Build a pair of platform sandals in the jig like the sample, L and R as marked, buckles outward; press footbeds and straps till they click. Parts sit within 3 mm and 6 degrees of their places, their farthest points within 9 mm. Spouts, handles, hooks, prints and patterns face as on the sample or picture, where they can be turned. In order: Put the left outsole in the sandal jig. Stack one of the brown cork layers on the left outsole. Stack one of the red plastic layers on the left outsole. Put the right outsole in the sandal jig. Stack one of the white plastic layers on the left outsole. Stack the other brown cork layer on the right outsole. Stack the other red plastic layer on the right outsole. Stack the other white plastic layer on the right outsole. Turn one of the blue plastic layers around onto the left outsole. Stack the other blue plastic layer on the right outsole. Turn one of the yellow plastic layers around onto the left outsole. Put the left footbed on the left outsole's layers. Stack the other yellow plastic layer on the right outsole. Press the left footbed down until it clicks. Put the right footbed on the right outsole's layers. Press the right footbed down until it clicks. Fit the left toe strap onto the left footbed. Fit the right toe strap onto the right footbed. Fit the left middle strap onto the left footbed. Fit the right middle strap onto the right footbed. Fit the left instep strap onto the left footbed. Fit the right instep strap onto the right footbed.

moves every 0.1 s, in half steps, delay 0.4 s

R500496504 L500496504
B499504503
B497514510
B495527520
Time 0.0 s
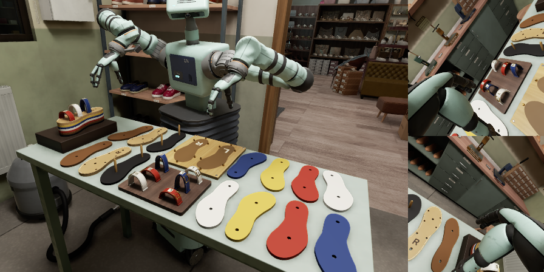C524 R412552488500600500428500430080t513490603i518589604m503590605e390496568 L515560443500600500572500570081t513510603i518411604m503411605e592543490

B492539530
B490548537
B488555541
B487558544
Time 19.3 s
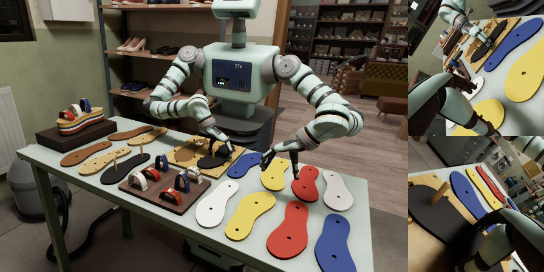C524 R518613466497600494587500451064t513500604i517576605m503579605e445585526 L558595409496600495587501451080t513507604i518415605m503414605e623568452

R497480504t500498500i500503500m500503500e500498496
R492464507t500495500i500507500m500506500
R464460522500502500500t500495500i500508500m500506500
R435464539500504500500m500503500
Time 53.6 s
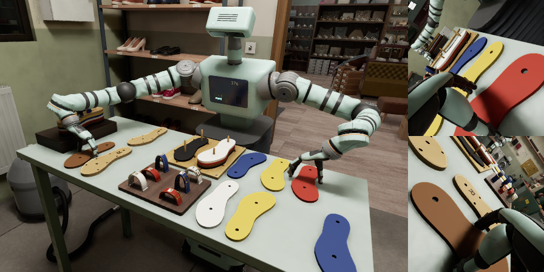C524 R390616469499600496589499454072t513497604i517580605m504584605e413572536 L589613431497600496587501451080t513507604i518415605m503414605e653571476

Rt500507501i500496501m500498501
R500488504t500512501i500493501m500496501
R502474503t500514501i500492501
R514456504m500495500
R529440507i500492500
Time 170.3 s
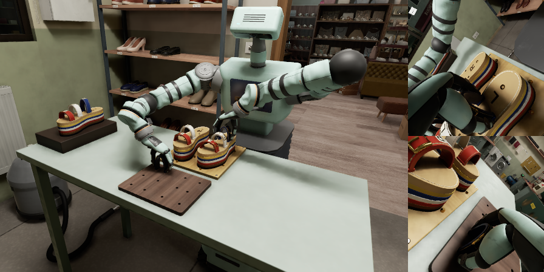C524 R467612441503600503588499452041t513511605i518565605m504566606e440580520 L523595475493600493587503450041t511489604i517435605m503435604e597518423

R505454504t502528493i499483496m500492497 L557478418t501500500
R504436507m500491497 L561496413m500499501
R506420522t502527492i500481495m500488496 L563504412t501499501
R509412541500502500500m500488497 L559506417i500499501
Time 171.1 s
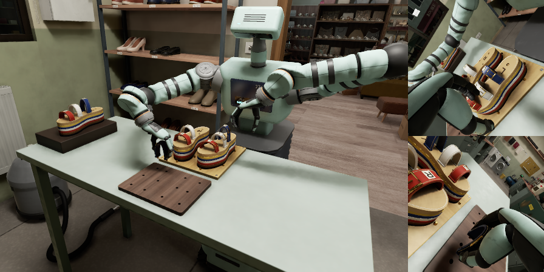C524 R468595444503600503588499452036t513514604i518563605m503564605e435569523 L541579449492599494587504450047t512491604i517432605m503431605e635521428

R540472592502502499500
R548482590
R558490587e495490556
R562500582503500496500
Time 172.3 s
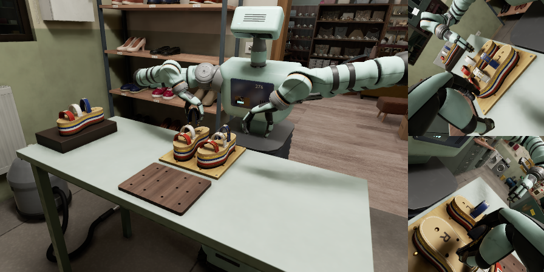C524 R494588491503600503587499450036t513514604i518562605m503563606e429562556 L546578442493600493587503450046t513490604i517431606m503431605e639522430

hold
hold
R502502499
R503506496503500501500
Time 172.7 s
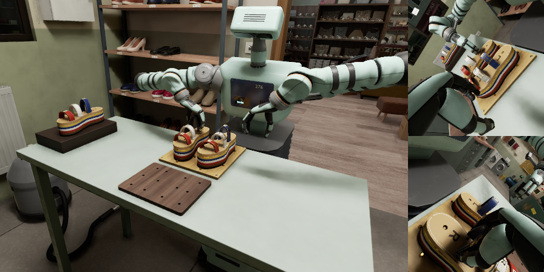C524 R494593491503600503586499449036t513514604i518562605m503563606e430564557 L546578442493600493587503450046t513490604i517431606m503431605e639522430

R502508499
R502508499
R501508502
R501508502
R501504502
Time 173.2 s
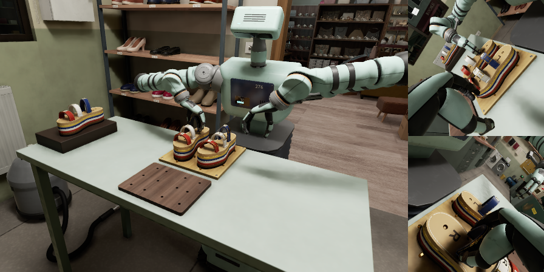C524 R494595491503600505586500449036t513514604i518562605m503563606e430565556 L546578442493600493587503450046t513490604i517431606m503431605e639522430

R501500502
hold
hold
R501504502
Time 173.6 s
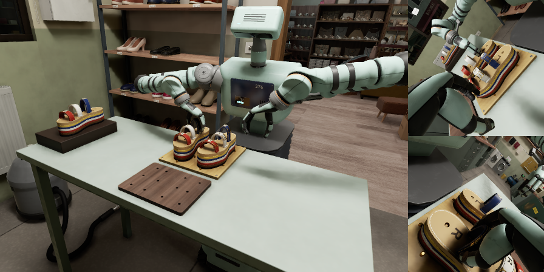C524 R494597491503600504586500449036t513514604i518562605m503563606e430566556 L546578442493600493587503450046t513490604i517431606m503431605e639522430

R501510502
R501514502
R501516502
R498518501
R498522501
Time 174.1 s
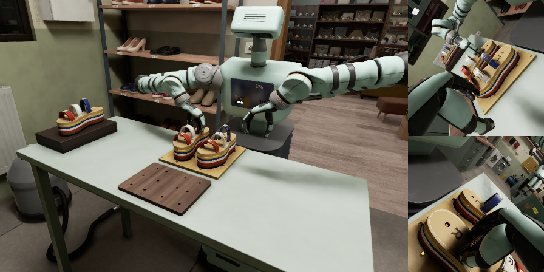C524 R495597491503600504586500449036t513514604i518562605m503563605e430567556 L546578442493600493587503450046t513490604i517431606m503431605e639522430

R498522501
hold
hold
R497508502t501515498i500492499m500495500
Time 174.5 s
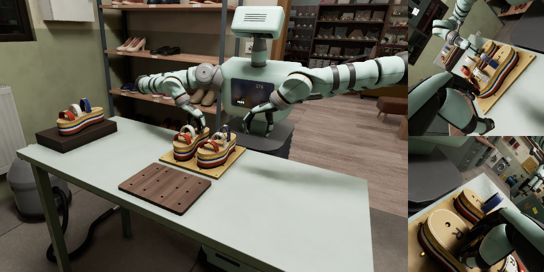C524 R495597491503600504586499449036t513512604i518561605m503562604e430567556 L546578442493600493587503450046t513490604i517431606m503431605e639522429

R497498502t499500500i500500501m500499500
R499496503t500499500i500501500m500501500
R499494503t500498500m500501499
R499478503t500498499i500501499m500502499
R499458503t500497500i500502500m500502500e496482493
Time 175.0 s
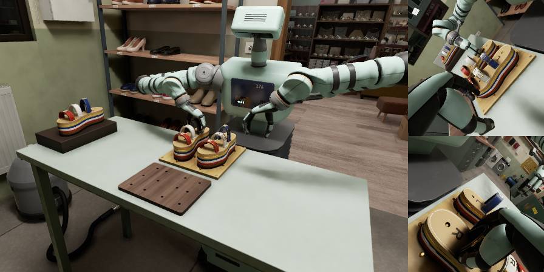C524 R495597491503600504586499449038t513512604i518562605m504562605e430567556 L546579441493600493587503450046t513490604i517431606m503431605e639522429

R492434502t500497500i500503500m500503500
R479420503
R447434504t500500501i500503500m500502500
R418456505t500501500
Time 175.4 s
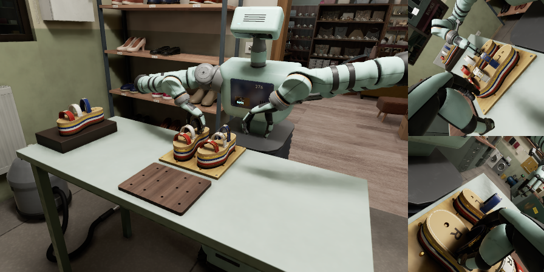C524 R494594491503600504586500449042t513510604i518564605m504564604e429564555 L546578442493600493587503450046t513490604i517431606m503431605e639522430

R401478508t500502500m500502501
R394494507
R392504508e507500533
R397506508i499501500e505504520 Le498492501
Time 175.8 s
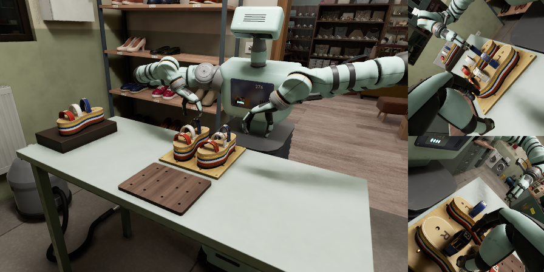C524 R486580491503600504586500449047t513508604i518567605m504567604e429553562 L546578441493600493587503450046t513490604i517431606m503431605e639522430

R423500506t500501500
R455492505
R481494504
R497496502
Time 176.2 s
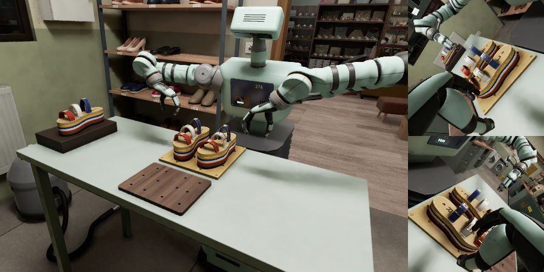C524 R463579492504600504586499449046t513509604i518568605m504568605e431551570 L546578442493600493587503450046t513490604i517431606m503431605e639522430

hold
hold
hold
hold
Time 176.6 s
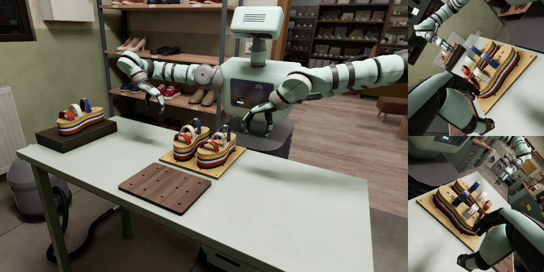C524 R454578493503600504586499449046t513510604i517568605m504568605e431550571 L545578442493600493587503450046t513490604i517431606m503431605e639521430

hold
hold
hold
hold
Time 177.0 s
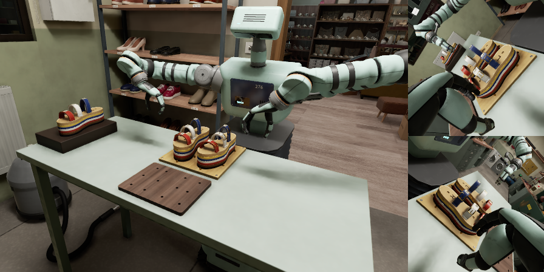C524 R453578493503600505586500449046t513510604i517568605m504568605e431550571 L545578442493600493587503450046t513490604i517431606m503431605e639521430

hold
hold
hold
hold
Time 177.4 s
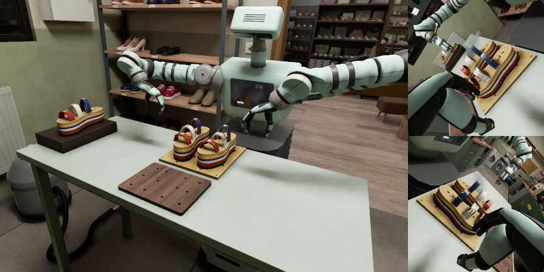C524 R453578493503600505586500449046t513510604i517568605m504568605e431550571 L545578442493600493587503450046t513490604i517431606m503431605e639521430

done
